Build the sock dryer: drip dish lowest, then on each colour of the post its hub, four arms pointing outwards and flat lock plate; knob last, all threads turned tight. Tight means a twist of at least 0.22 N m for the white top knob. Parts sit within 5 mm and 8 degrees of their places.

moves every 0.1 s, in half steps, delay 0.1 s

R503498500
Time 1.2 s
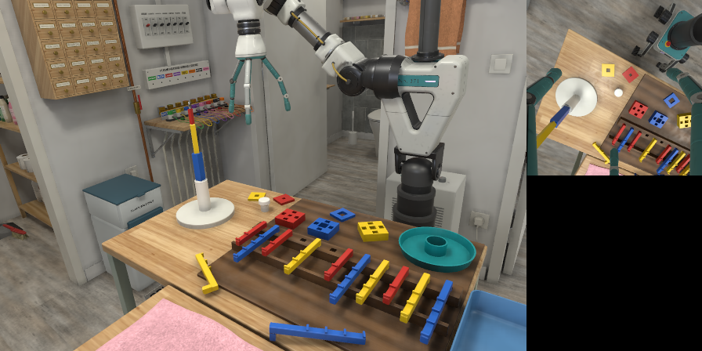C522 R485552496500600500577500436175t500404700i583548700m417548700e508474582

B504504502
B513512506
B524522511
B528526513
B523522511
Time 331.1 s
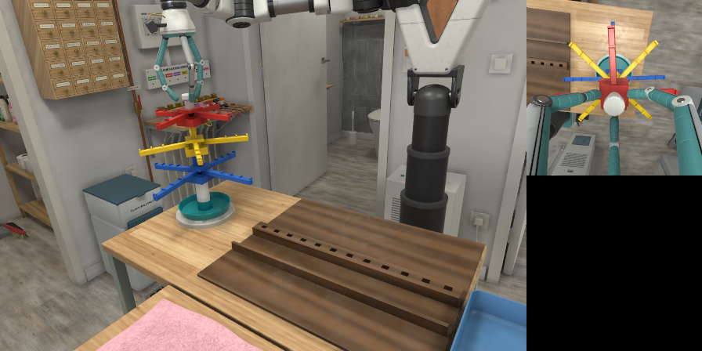C522 R443535479500600500443500582046t500470699i526515699m474515700e479482558

R506498499500352500500
R506498499500352500500
R504498501500352500500
R504496501500350500500
R504496501500358500500
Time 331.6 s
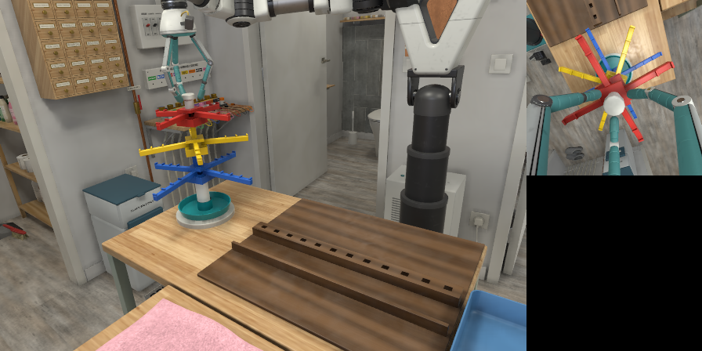C522 R443535479500600500401500486046t500470699i526515699m474515700e479482559

R503496500500400500500
R503498500500448500500
hold
R504498501500496500500
hold
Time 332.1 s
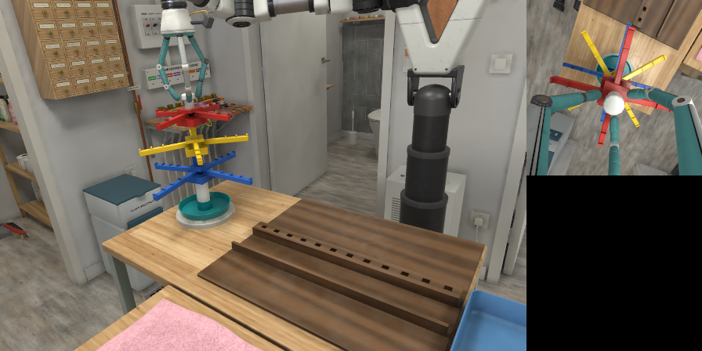C522 R443535479500600500431500428046t500470699i526515699m474515700e479482558

R504496501
Rt500502500i498499500m503498500
R503496500500504500500t500508500i493496500m507496500
R503496500500508500500t500511500i490494500m510494500
R504496501500512500500t500503499i495497499m505497498
R504496501500522500500t500513496i483490494m518489493
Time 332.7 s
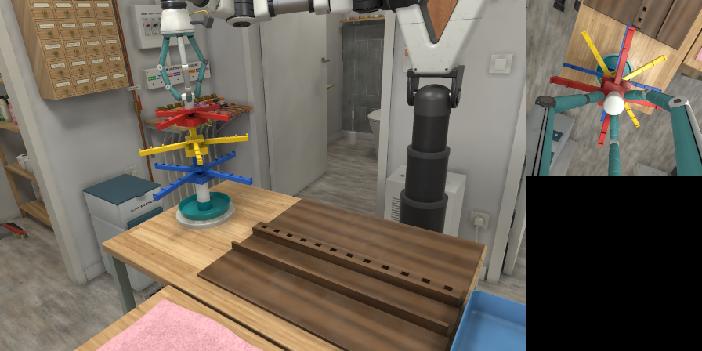C522 R443535479500600500430500429033t500477699i520511699m481511700e479482558

R504498501500558500500t500526490i469483486m532481485
R506496499500600500500t500534487i459477479m541475479
R506496499500632500500i459479479m540475479
R504496498500644500500e500500500
R504496498500648500500t500531488m540474479
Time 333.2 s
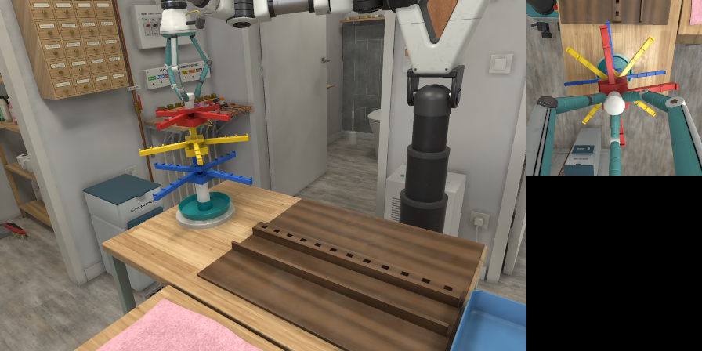C522 R443535479500600500402500481026t500481698i517509698m484511698e479482558

R503496500502648501500
R503496500500648500500
R503496500500648500500
R504496501500650500500i459479479m539473478
R504496501500650500500
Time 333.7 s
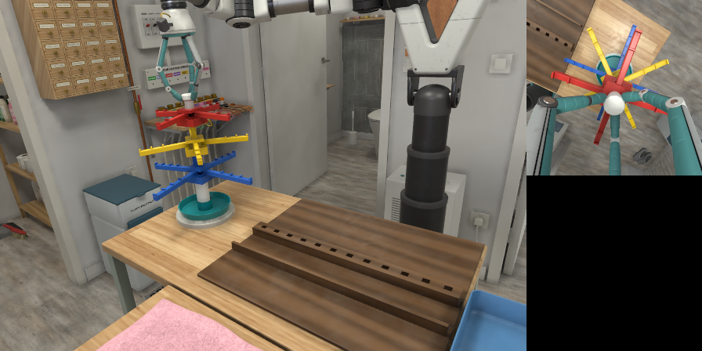C522 R443535479500600500438500579026t500481698i517509698m484511698e479483558

R506496499502648501500e500500500
R506496499502648501500
R506496499500648500500
R506496499500648500500
R506496499500648500500i458480479
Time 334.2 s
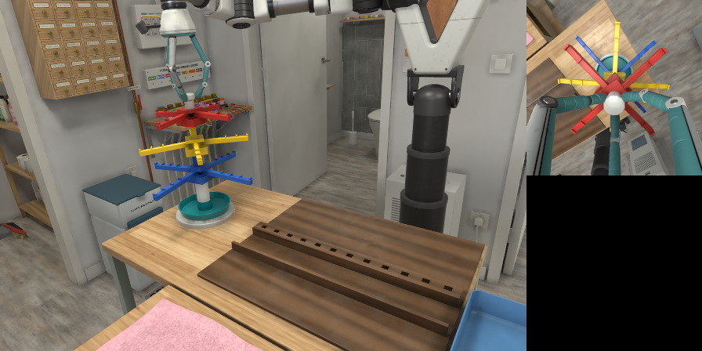C522 R443535479500600500541500591026t500481698i517509698m484511698e479483558

R506496499500648500500
R504496498500648500500
R506496499500648500500e500498503
R504496498502648501500m539472479
R504496498502648501500
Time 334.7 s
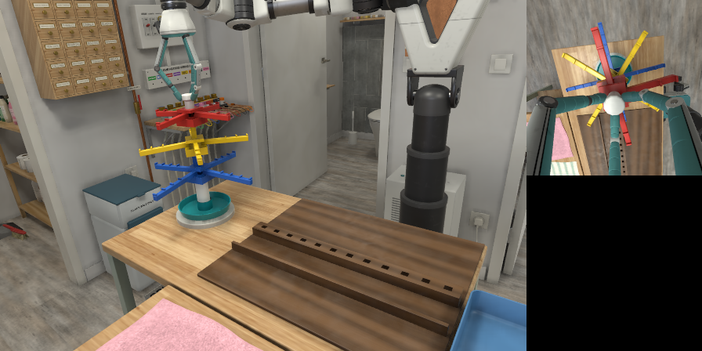C522 R443535479501600500599499516026t500481698i517509698m484511698e479483558

R504496498500648500500
R504496498500648500500
R503496500500648500500
R504496498500648500500i458481478m538472478
R504496498500648500500
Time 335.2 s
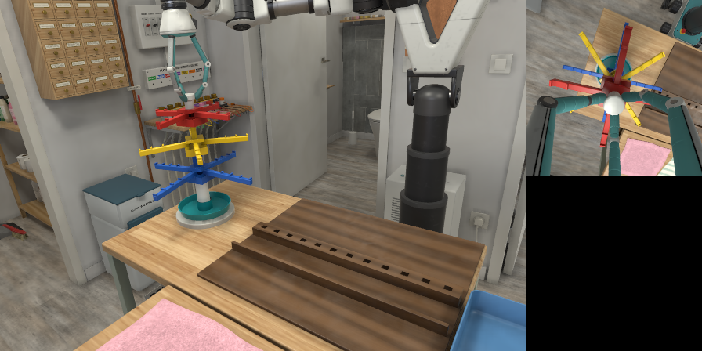C522 R443535479501600500560500420026t500480698i517509698m483510698e479484558

R503494500500642500500
R503494500500600500500
R503494500500554500500
hold
hold
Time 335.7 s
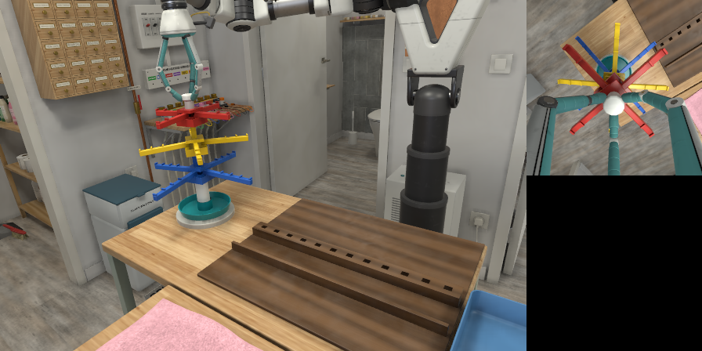C522 R443535479500600500478500402026t500480698i516510698m482509698e479485558

Ri459480479m540474478
Rt500524491i469485486m531480485
R503494500500494500500t500508497i489495496m511493496
R503494500500484500500t500499500i501500500m499500500
R503496500499446502500t500499500i501501500m499501500
R504496501499406502500t500499500i501501500m499501500
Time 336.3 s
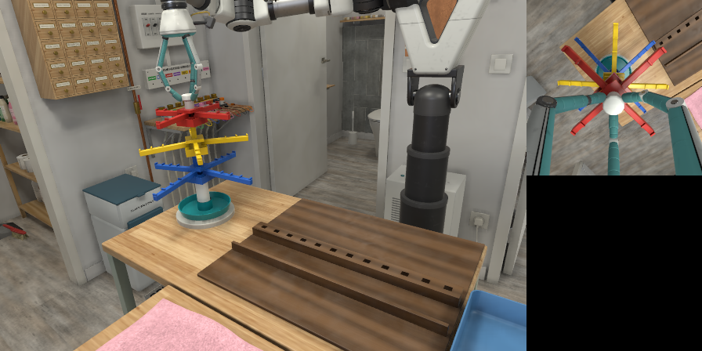C522 R443535479501600500481500402030t500478698i517510698m481509699e479485558

R503496502499376502500t500499500i502501500m499502500
R504498501502366501500t500495500i506503500m495503500e500494503
R503498500502362501500t500493501i507503501m495504501
R503498500500362500500t500495501
R504496501500362500500
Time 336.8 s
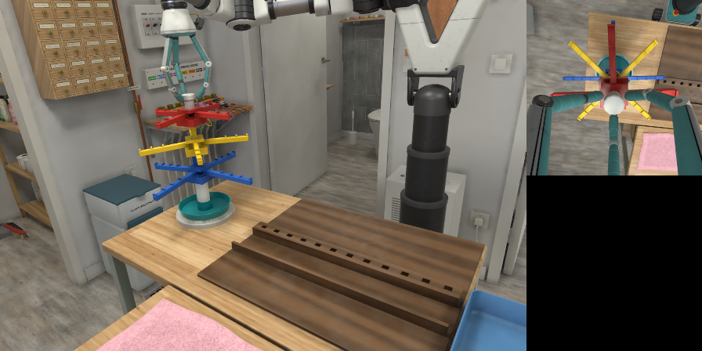C522 R443535479500600500558500418041t500473698i523513699m477513699e479484558

R504498501500362500500i501501500m499501500
R504496501500362500500
R503496500500360500500
R503496500500360500500
R504498501499362502500
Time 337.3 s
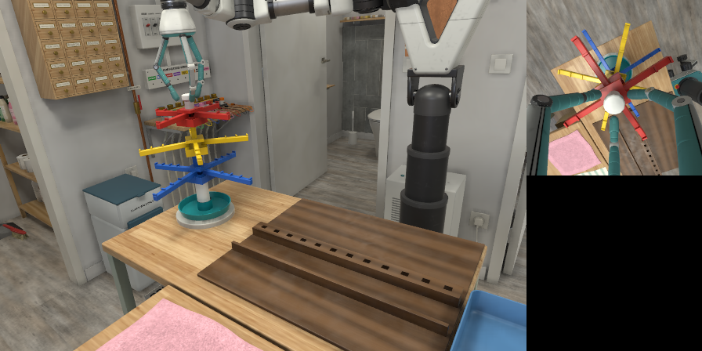C522 R443535479501600500599499517046t500471699i525515699m475515700e479483558

R504498501499362502500
R504496501499362502500e501494506
R504496501500362500500
R503496500500362500500
R504498501500362500500
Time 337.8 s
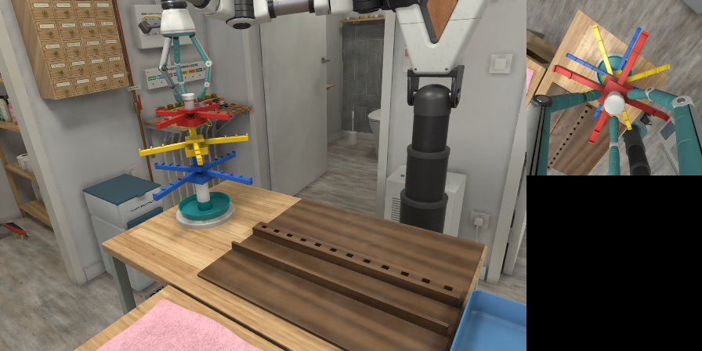C522 R443535479500600500537500593046t500471699i525515699m475515700e479482558

R504498501500360500500
R504498501500360500500
R504496501500362500500
R504496498500362500500
R503496500500362500500
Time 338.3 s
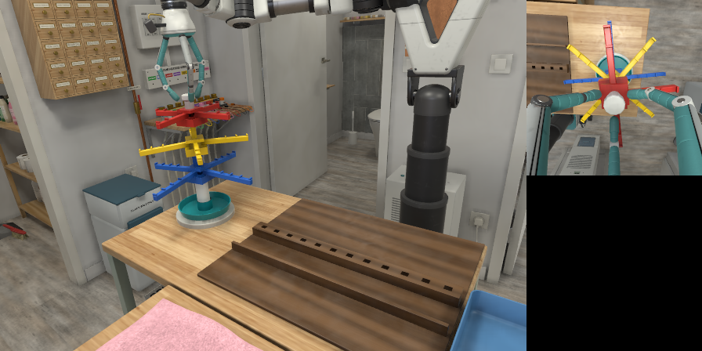C522 R443535479500600500440500580046t500471699i525515699m475515700e479482558

R504498501500362500500
R504498501500368500500
R504498501500406500500e500494503
hold
hold
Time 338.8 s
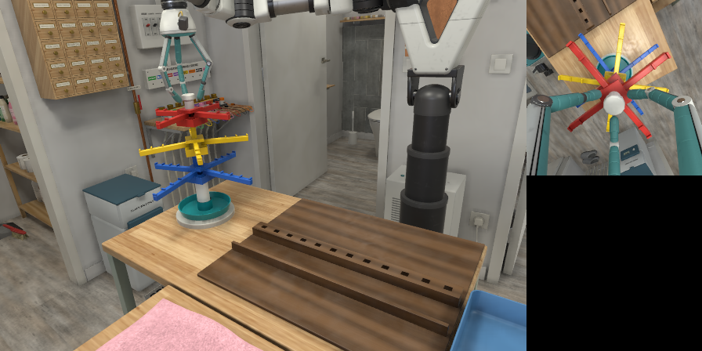C522 R443535479500600500400500507046t500471699i525515699m475515700e479482558

hold
hold
R504496501500504500500t500502500i498499500m502499500
R504496501500506500500t500508500i493496500m507496500
R504496501500510500500t500511500i490494500m510494500
R503496500500520500500t500511500i490494500m510494500
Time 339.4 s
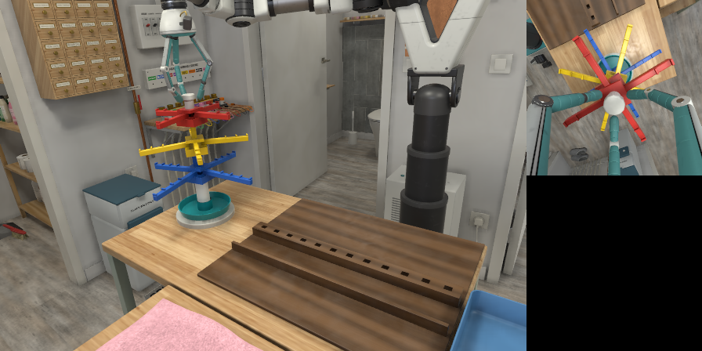C522 R443535479500600500400500503037t500476699i521513699m479512700e479481558

R503496500500556500500t500503499i496497499m505497498
R503498500500594500500t500515494i481489492m520488491
R504498498500622500500t500528488i465481482m535479482
R504498498499634502500t500534485i458478477m541475477
R504496498499636502500t500533486
